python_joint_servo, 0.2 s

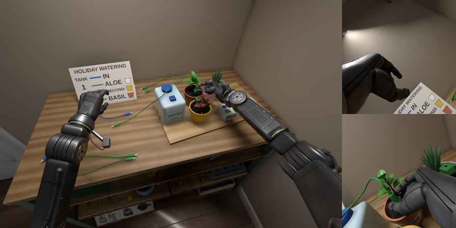R joints 50 30 -52 57 112 -17 18, 726 -151 141, 31 89 -32, 94 -33 0, 13, tips 13 22 105, 13 57 105, 6 36 60, -8 33 52, -18 33 48. L joints -1 19 -1 132 10 -34 3, 532 212 251, 85 -4 -53, -52 20 -83, 14, tips 13 -21 105, 13 -58 105, 6 -37 62, -8 -33 55, -18 -34 49. Torso joints 800. Base. Head -1 48. Camera 133 -1 609, 67 -1 -74, -2 -100 0
right.servo_j([0.877, 0.527, -0.904, 1.003, 1.949, -0.289, 0.317])
right.gripper.move(0.013)
right.move_thumb(0.013, 0.022, 0.105)
right.move_index(0.013, 0.057, 0.105)
right.move_middle(0.006, 0.036, 0.060)
right.move_ring(-0.008, 0.033, 0.052)
right.move_little(-0.018, 0.033, 0.048)
left.servo_j([-0.020, 0.329, -0.013, 2.305, 0.174, -0.598, 0.046])
left.gripper.move(0.014)
left.move_thumb(0.013, -0.021, 0.105)
left.move_index(0.013, -0.058, 0.105)
left.move_middle(0.006, -0.037, 0.062)
left.move_ring(-0.008, -0.033, 0.055)
left.move_little(-0.018, -0.034, 0.049)
torso.move(0.800)
base.move(0.000, 0.000, 0.000)
head.move(-0.018, 0.829)

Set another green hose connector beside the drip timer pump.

right.servo_j([0.937, 0.654, -1.011, 1.120, 1.963, -0.266, 0.444])
right.gripper.move(0.014)
right.move_thumb(0.013, 0.020, 0.105)
right.move_index(0.013, 0.058, 0.106)
right.move_middle(0.005, 0.036, 0.061)
right.move_ring(-0.008, 0.034, 0.054)
right.move_little(-0.018, 0.033, 0.049)
left.servo_j([-0.019, 0.329, -0.013, 2.307, 0.174, -0.601, 0.046])
left.move_index(0.013, -0.059, 0.106)
left.move_middle(0.006, -0.037, 0.061)
torso.move(0.799)
